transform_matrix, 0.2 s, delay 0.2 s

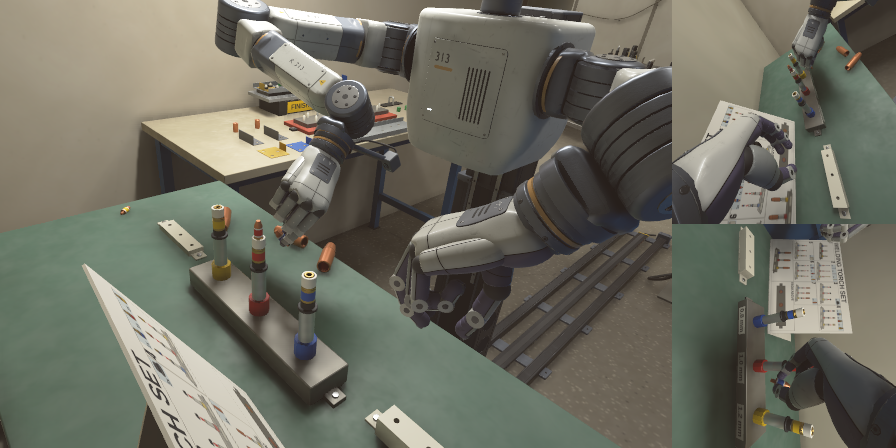R 516 -5 144, 38 -34 -86, 66 75 0, 0, tips 15 35 124, 17 56 126, 6 44 67, -10 42 59, -21 41 54. L 571 320 231, -1 0 -100, -34 94 0, 22, tips 15 -28 124, 24 -65 125, 6 -65 125, -10 -40 66, -22 -39 59. Base. Camera 879 488 502, -60 -64 -48, -75 66 7
right matrix: -0.644 0.662 0.384 0.516 0.569 0.750 -0.338 -0.005 -0.512 0.001 -0.859 0.144; gripper: 0.000; thumb: 0.015 0.035 0.124; index: 0.017 0.056 0.126; middle: 0.006 0.044 0.067; ring: -0.010 0.042 0.059; little: -0.021 0.041 0.054
left matrix: -0.940 -0.342 -0.007 0.571 -0.342 0.940 -0.002 0.320 0.008 0.000 -1.000 0.231; gripper: 0.022; thumb: 0.015 -0.028 0.124; index: 0.024 -0.065 0.125; middle: 0.006 -0.065 0.125; ring: -0.010 -0.040 0.066; little: -0.022 -0.039 0.059
base: 0.000 0.000 0.000

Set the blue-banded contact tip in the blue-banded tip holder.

right matrix: -0.505 0.444 0.740 0.554 0.257 0.896 -0.362 0.096 -0.824 0.008 -0.567 0.192; thumb: 0.016 0.046 0.120; index: 0.018 0.046 0.122; middle: 0.006 0.045 0.063; ring: -0.011 0.043 0.057; little: -0.021 0.042 0.052
left matrix: -0.940 -0.342 -0.006 0.571 -0.342 0.940 -0.003 0.320 0.007 -0.001 -1.000 0.232; thumb: 0.015 -0.029 0.124; index: 0.024 -0.066 0.126; ring: -0.010 -0.040 0.065; little: -0.021 -0.039 0.059
